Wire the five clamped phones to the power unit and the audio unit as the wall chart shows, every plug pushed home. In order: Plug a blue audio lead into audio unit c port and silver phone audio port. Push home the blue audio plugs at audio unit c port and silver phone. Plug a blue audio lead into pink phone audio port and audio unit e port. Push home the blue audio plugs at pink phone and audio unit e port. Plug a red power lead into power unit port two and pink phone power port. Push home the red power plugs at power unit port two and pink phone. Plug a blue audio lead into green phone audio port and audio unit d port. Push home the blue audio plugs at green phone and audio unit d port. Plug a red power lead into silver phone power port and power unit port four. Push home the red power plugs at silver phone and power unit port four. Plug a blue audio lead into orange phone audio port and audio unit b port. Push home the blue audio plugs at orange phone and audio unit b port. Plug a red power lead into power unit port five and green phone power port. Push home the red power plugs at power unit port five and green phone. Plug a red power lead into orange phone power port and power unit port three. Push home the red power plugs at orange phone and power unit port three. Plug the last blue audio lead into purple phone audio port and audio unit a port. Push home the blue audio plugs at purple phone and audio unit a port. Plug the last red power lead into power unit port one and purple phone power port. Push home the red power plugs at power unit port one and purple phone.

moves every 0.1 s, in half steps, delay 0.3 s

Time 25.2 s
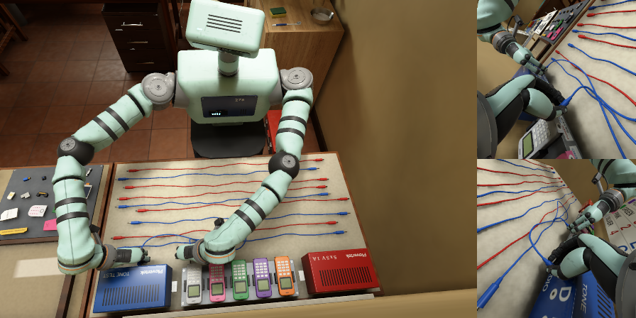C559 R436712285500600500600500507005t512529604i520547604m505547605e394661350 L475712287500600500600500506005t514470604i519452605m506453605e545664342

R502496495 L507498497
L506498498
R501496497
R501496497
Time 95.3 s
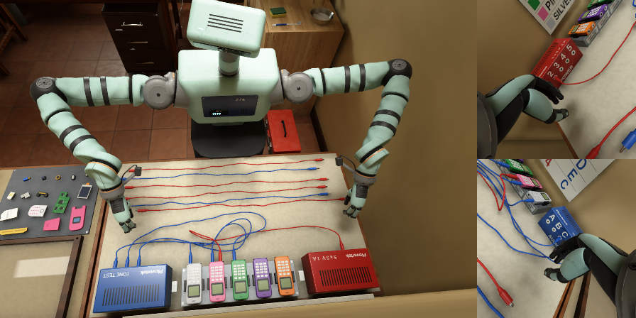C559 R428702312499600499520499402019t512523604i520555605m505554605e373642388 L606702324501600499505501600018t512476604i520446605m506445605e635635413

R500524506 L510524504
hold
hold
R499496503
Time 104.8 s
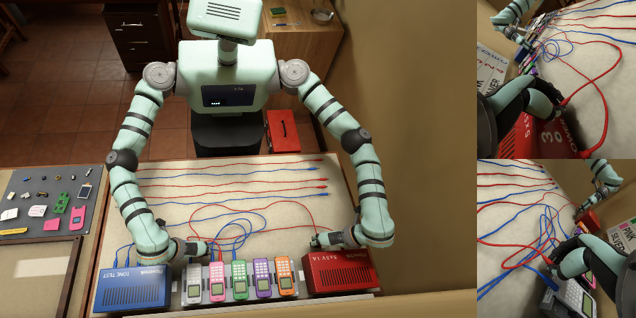C559 R481712289500600500600500507005t513532603i520550605m505549604e423673348 L579712297500600500600500508005t512469603i519451605m505450604e606667368

R497498499 L502496499500498500500
R493498494502502499500 L505496496500496500500
R494498492 L504496494
R497498493 L501496493500498500500
R500498494 L500496494
R500496494 L500496496
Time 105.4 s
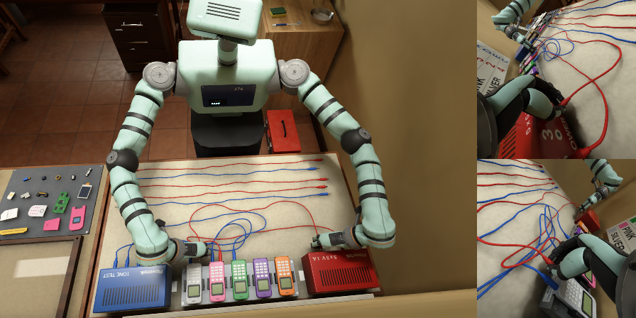C559 R481712288500600501600500507005t513532603i520550605m505549604e424673348 L579712296500600500600500509005t512469603i519451605m505450604e605667367

R500496496 L500496496
hold
hold
hold
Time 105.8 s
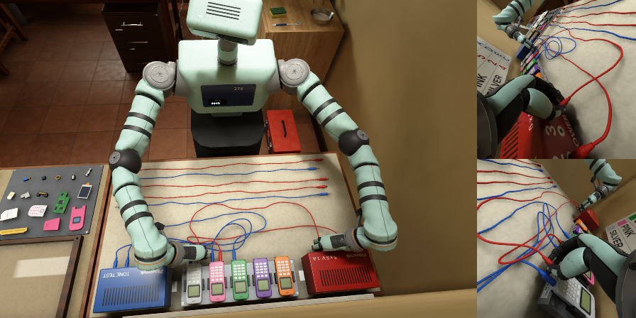C559 R481712287500600501600500507005t513532603i520549605m505550604e427672347 L580711294500600501599500510005t513468603i520451605m505450604e603667366

L500498500
R497498499
R497498497 L502500499
L503498497
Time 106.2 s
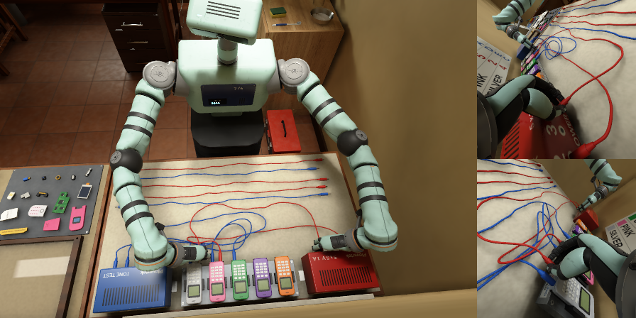C559 R481712287500600501600500507005t514532603i521550605m505549604e427672347 L580711294500600501600500510005t513468603i520450605m505450604e602667365

R498498496
L498498496
R500500496 L498500496
hold
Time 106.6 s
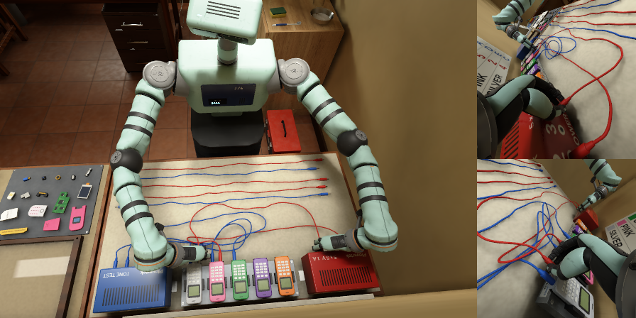C559 R481712286500600501600500507005t514532603i521550605m505550604e427672347 L580711294500600501600500510005t513468603i520450605m505450604e602667365

R498500496
L501498497
hold
hold
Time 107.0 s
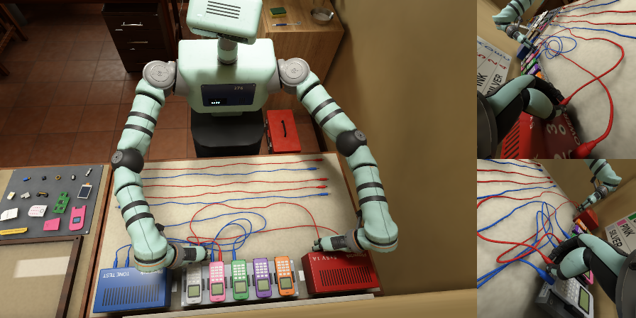C559 R481712286500600501600500507005t514532603i521550605m505549604e428672347 L580712293500600501599500510005t514468603i520450605m505450604e601667365

R498498501t500509497i498495498m500495498 L498498501t499491497i499505498m500506498
R500498504t500503499i499498499m500498499 L497496503t500497499i500502499m500502499
Rt500499500i500501500m500501500 L500496504t500501500i500499500m500499500
R499498503498500501500t500499500 L500496504498500501500t500501500i500498500m500498500
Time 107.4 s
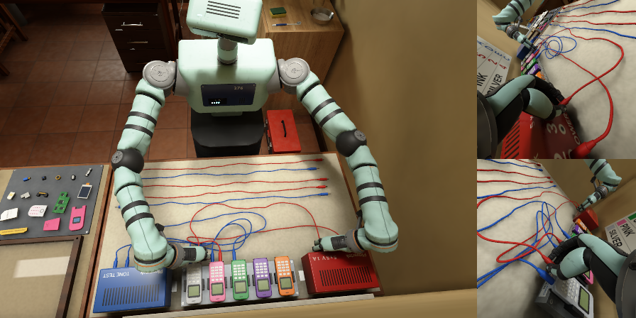C559 R481712286500600501600500507005t514532603i521550605m505549604e428672347 L580712293500600501599500510005t514468603i520450605m505450604e601667365

R497496508489500500500t500499500i501502500m500502500 L499498507489500500500t500501500i500498500m500498500
R497498514478500499500 L497498514478500499500t500501500i500498500m500498500
R499498518469500498500t500499500m500501500 L497496519468502496500
R500496520466500497500 L498496520466502497500i499500500m499500500e552510550
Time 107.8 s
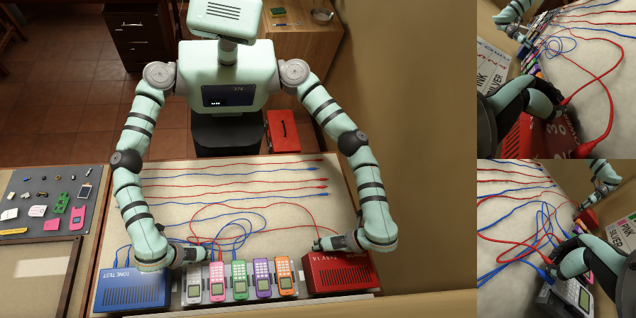C559 R481712286500600499600500507008t515530603i520551605m505551604e424673348 L580712293500600499600500510009t514470604i520449605m506448605e605668367

R500498520465500495500 L497498519464502498500t500502500i500500501
R499502518465500495500t500499500m500501500e457522527 L496500517464502498500t499503500i500499500m500500501
R498502516464498498500 L496500517464502498500t499504500
R498500516464498498500 L496500517464502498500t499503501i500499500m500499500
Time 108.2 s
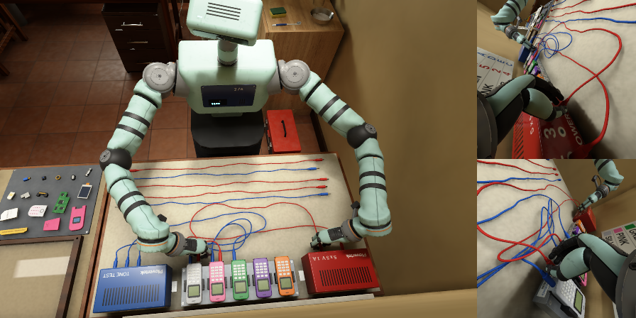C559 R481712289501597475600500506011t515529603i521552605m506552604e412678354 L580712296502597475600500509011t514471604i519447605m505447605e617670379

R499500518465500495500t499498501i499501501 L496502517464502498500m500499500
R499502518466500497500t499497501m500501501 L498502516464502498500
R498500516469498498500 L498500516469500498500
R498498512475498498500i500501500 L497500512476500499500
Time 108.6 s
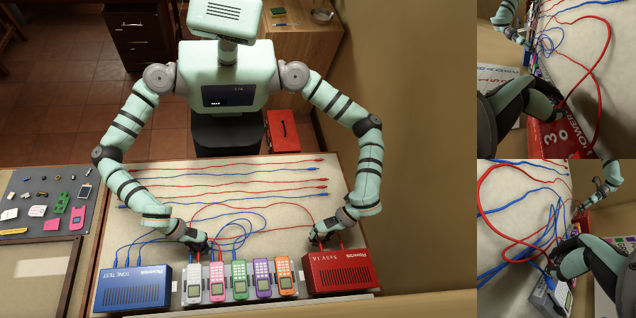C559 R481712291503586450600500507012t514528603i521552605m506553604e404683360 L579712299504586449600500508015t513475604i520446605m505447605e625674390

R499500507487500499500t499499500 L499498507487502499500
Rt499499500 L499498503
hold
hold
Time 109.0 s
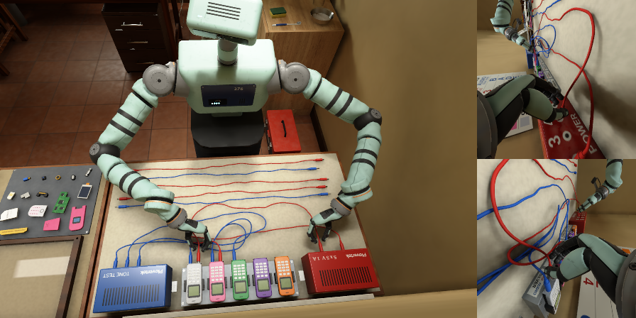C559 R481712293505574433600500508016t514526604i520554606m506554605e400688365 L579712301505573432600500507016t513475605i520446605m505446605e628677397

hold
hold
L501498502
hold
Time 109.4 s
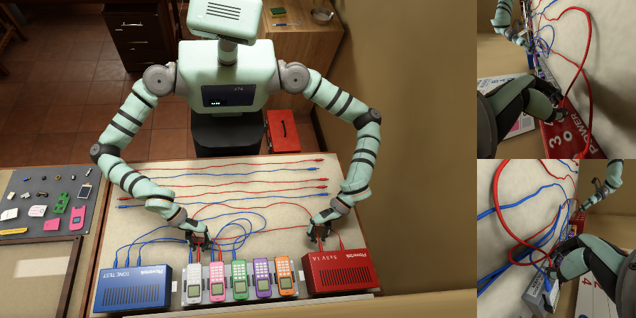C559 R481712293505573432600500507017t513525604i520554605m506554605e400688365 L579712301504573432600500506016t513475605i520446605m505446605e628677397

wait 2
R498500501t500504500i500494500m500495500 L498500501500498500500t500494500i500505500m500505500
R497504499 L498502501
R498504501499500498500t500504500i500494500m500494500 Lt500494500i500505500m500505500
Rt500504501i499494500m500494500 Lt500494500i500505500m500505500
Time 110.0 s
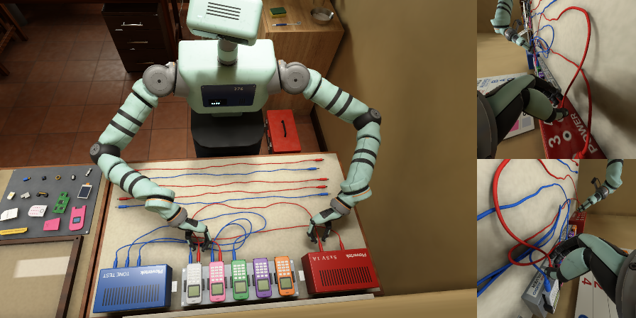C559 R481713293505573432600500507015t513525604i520553606m506553605e400688365 L579713300505573432600500507014t513474605i520447605m505447605e627677397

Rt500504500i500494500m500494500 Lt500495500i500505500m500505500
Rt500504500i500493499m500494499 Lt500494500i500505500m500505500
Rt500501499i500493498m500499499 Lt500496499i500502500m500502499
Rt500504499i499497499m499497498 Lt501488496i499506498m500506497
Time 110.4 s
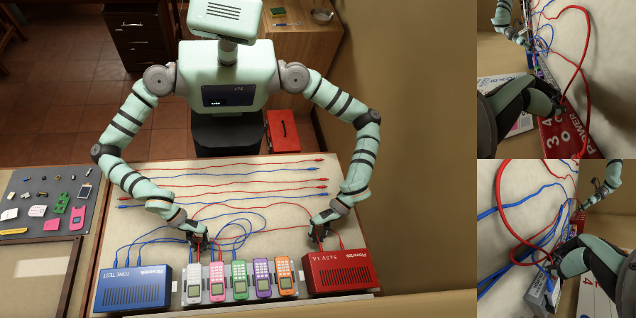C559 R481714293506573432600499507004t513530605i520546606m506546606e400689366 L579713300505573432600500507002t513468605i520453606m505453606e627677397

Rt501511496i498496498m499494497 Lt501481492i498509496m499510495
R498496501t501517494i497495498m499491496 Lt502479492i498510496m499511495
R498496496t502518493i498494497m499490495 L500496496t501485495i498506498m499509497
R498496490t501513496i499496499m499492497 L502496490t500487496m499508497
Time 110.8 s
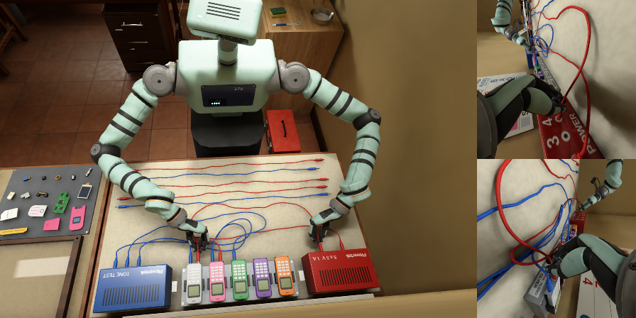C559 R481714293505573432600499507000t513530605i520541605m505545605e400689366 L579713300505573432600500507000t513466605i520456605m506453606e627677397

Rt501514495i499496498m499491496 Lt500486495m499509496
R499498492t501515495i498495498 L501498493500498500500t501484494i498507497m499510495
Rt501517493i498494497m499489494 Lt501482493i498508497m499511495
Lt501481492i498509496m499512494
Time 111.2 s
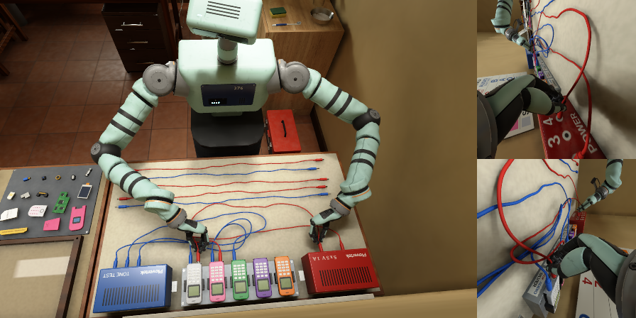C559 R480713293506573432600499508000t513532604i520540605m505546606e401688365 L579713300505573432600500507000t513466605i520456606m505453607e627678396

Rm499489495
hold
R500500489 L504500490
R498500486 L505500485
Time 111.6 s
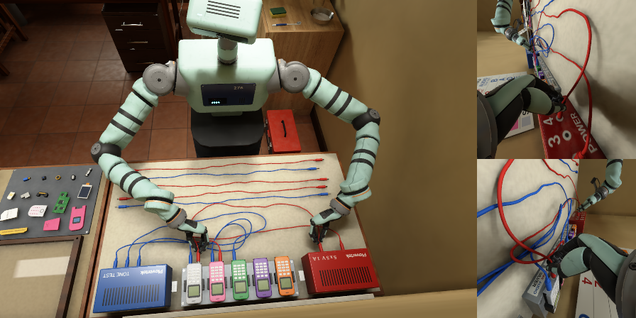C559 R481713292506573432600499508000t514532604i519540605m506546606e401688365 L579713300505573432600500507000t513465605i520456605m505452607e627677396

R499498483 L506500482
R500500478 L505500481
R500504478 L503502481
L504504483
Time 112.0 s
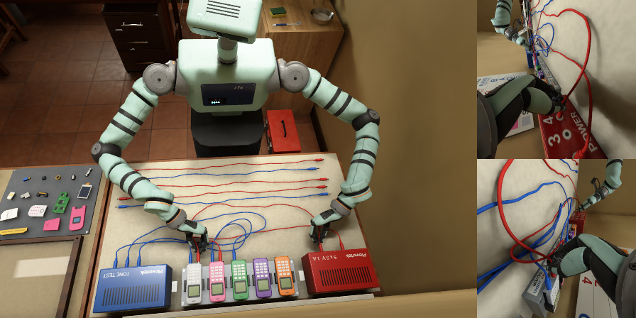C559 R481713292506573432600499508000t514533604i519540604m507546606e401688364 L580713299505573432600500507000t513465605i520456605m505452607e626678395

R497502484 L506502482
R497500484 L506500482
R499498483 L502500484
R502500484 L499502483
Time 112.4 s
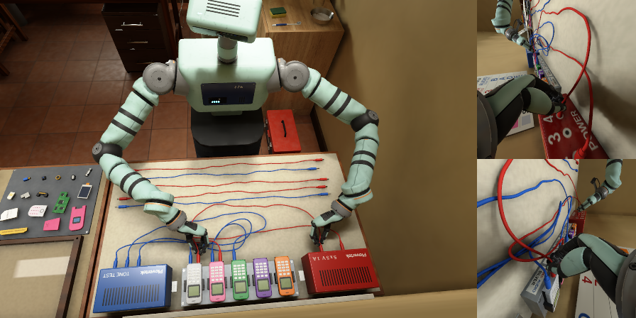C559 R481713291506573432600499508000t514533604i519540605m507546606e402688364 L580712299505573432600500507000t513465605i520456605m506452607e626678395

hold
R497502484 L502502484
hold
hold
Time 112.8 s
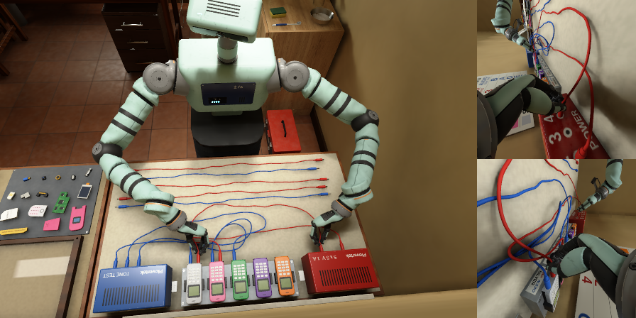C559 R481713291506573432600500508000t515533604i519540605m507546606e402688364 L579712298505573432600500507000t513465605i520456605m506452607e626678394

R498500490t500516494m498490495 L502502488i498508497
R498500494t500510496i499499499m498494496 L500500496t501488495i499504498m499508495
R500498500t499500499i501508501m499502498 L500498500t500501498i500496499m500500497
R500498504t498492500i501511501m500508499 L500496504t499510499i501489500m500494498
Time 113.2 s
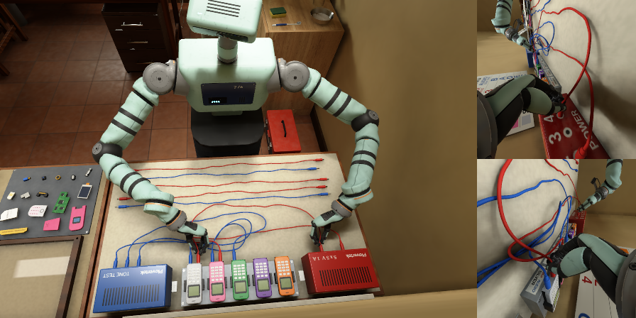C559 R481713291506573432600500508000t514533604i519540605m507546606e402688364 L580712299505573432600500507000t513465605i520456605m506452607e626678395

R500496504t498491501i501513501m500508500 L498496505t499511500m500494499
R499492507t498491501i500509500m500508500 L499492507t499511500i500491500m500494500
R498478510509500501500t500496500m499503500 L498478512509500501500t500505500i499497500m500497500
R497464512520500502500t500498500 L498464512520500502500t500501500m500499500
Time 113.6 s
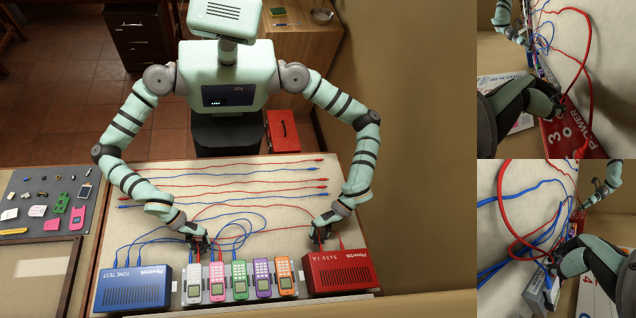C559 R481713291505573432600500507011t513527604i520550605m506552605e401688364 L580713298505573432600500508011t513472604i521448605m505448605e627677396

R495458513527502502500 L498456512528498504500i500501500
R488456514533504501500 L500456515532496504500
R477464516535506500500 L502466521534494503500
R467478520534510499500 L505476522533490506500
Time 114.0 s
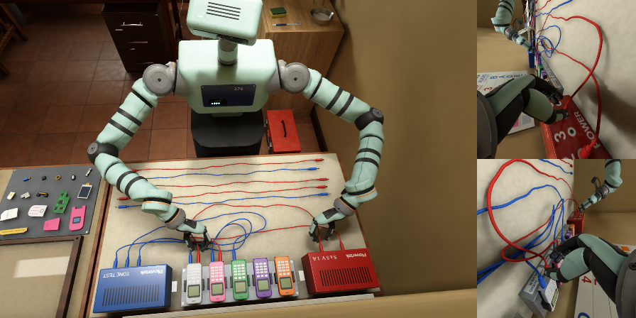C559 R480707293504582442600499507019t513523604i520555605m505555605e401681362 L580706301504582443600501509019t512476604i520445605m505445605e627671394

R459488522534512499500t500501500 L508484523533488506500
R455492521532514499500 L508492525533486506500
R452494520530516500500 L509494527531484506500
R449496524530520498500 L510496528527480508500
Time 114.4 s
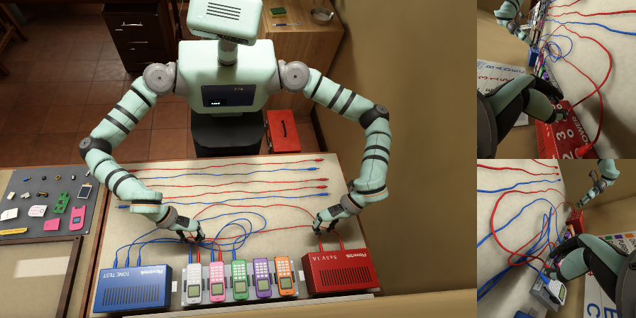C559 R473703298502594466600498499019t513523604i520555605m505555605e398673361 L581702306504594466599501516018t512476604i520445605m505445605e626665391

R446496525524524496500 L509496531523476508500
R444496526521528498500 L510496533519472505500
R444496528516532497500 L510496533515470505500
R447496529510532498500 L510496533510468504500
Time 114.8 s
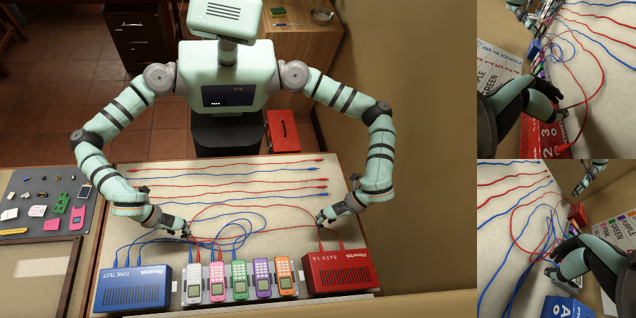C559 R462702303500599487599498484018t513524604i520555605m505555605e392669365 L583702313502599487595502531018t512476604i520445605m505445605e628661392

R448496526506534500500 L510496533506466504500e515472535
R450496526506534498500 L511496530503466503500
R452496525504534498500 L510496528503466501500
R452498525500534500500 L508496529501466502500
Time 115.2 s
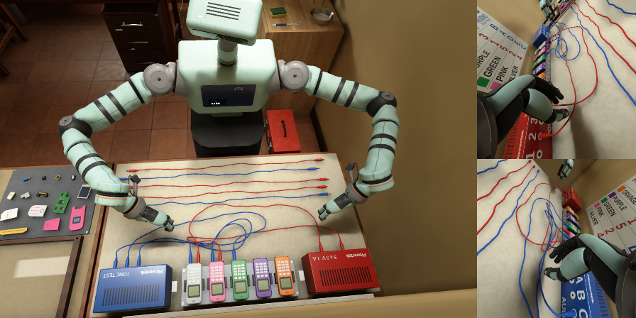C559 R450702309499600496591499459018t513524604i520555605m505555605e382663375 L585702320501600496584501554018t512476604i520445605m505445605e631655400

R454498524500534500500 L510498528500466500500
R456496525500534500500 L510498528500466500500
R456496525500536500500 L508496529500466500500
R454496524500536500500 L508496529500466500500
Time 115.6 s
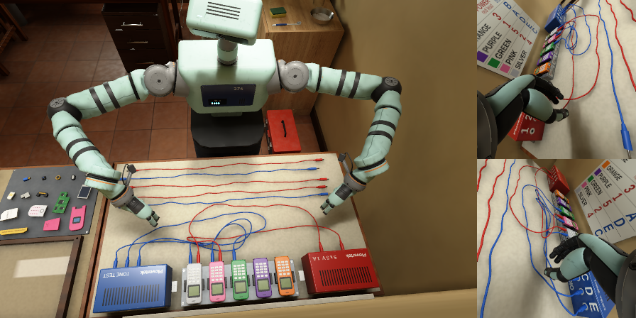C559 R439702315499600497577499436018t513524604i520555605m505555605e375656387 L588702326502600498567501575018t512476604i520445605m505445605e634649409

R454496524500534500500 L510496528500466500500
R456496523500534500500 L510496528501464502500
R456496525502534499500 L509496527501464502500
R456496525502534499500 L509496527501466502500
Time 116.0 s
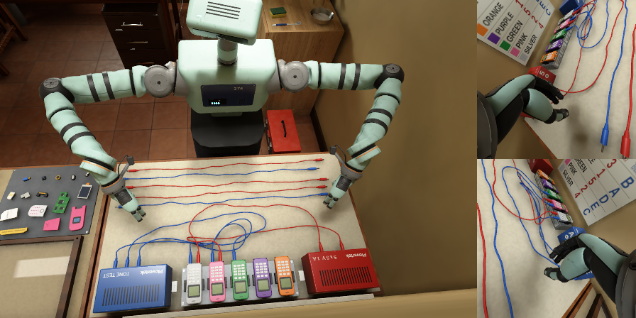C559 R429702320499600497557498418018t513524604i520555605m505555605e372647397 L590701332502600498545501589018t512476604i520445605m505445605e634643417

R456498523502534499500 L510496528501466502500
R456498523502534499500 L510498528501466502500
R456502523502534499500 L507504527503466501500
R457510522502532499500 L509512527503466501500
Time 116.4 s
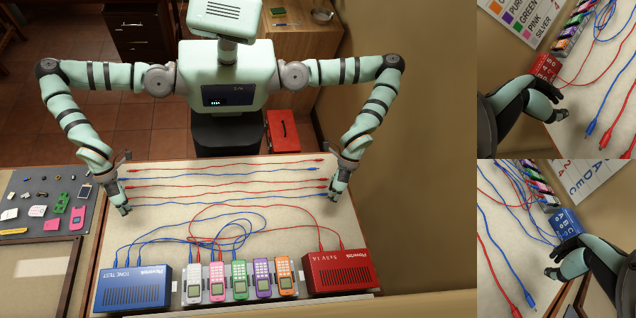C559 R420701325499600498533499406018t513524604i520555605m505555605e372637406 L592701338501600499519501598018t512476604i520445605m505445605e634638422

R468524518502524499500 L506526519501474502500
R481534512500514500500 L503534512501486502500
R493524505500506500500 L500522506
L502506504500498500500
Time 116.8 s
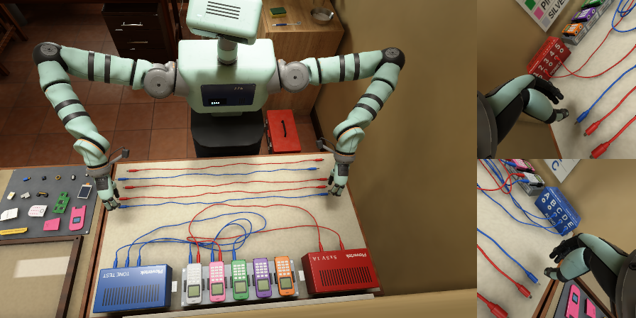C559 R411705330500600500510500401018t513524604i520555605m505555605e373630411 L594705343500600500495500600018t512476604i520445605m505445605e634637424

hold
hold
R499496503
hold
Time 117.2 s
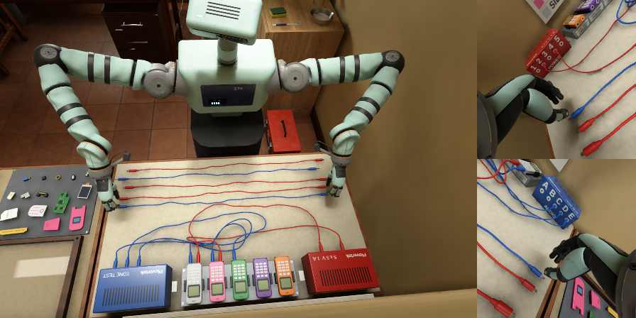C559 R410708330500600500507500400018t513524604i520555605m505555605e373631410 L594708344500600500492500600018t512476604i520445605m505445605e634638424

hold
hold
L501498502
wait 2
R501518502 L501518502
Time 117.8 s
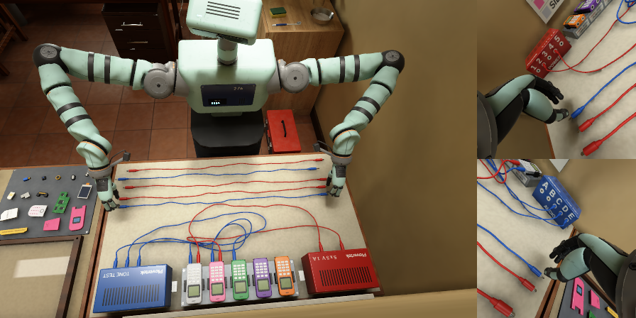C559 R410708330500600500507500400018t513524604i520555605m505555605e373631410 L594708344500600500492500600018t512476604i520445605m505445605e634638424

R501540502 L501540502
R501548502 L499548503
R499548503 L500548504
R499538503 L500540504
R500526504 L500526504
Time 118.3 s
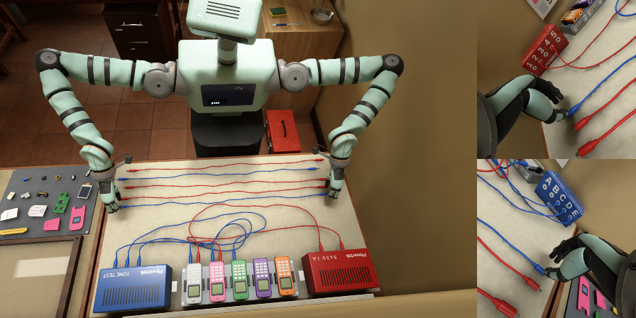C559 R410716330500600500508500400018t513524604i520555605m505555605e372636408 L594715344500600500492500600018t512476604i520445605m505445605e635642421

R502512504 L501512502
R501502502 L501502502502498499500
R501502502500502500500
Rt500499500 L500500500500500500500t500496499i500501500m500502499
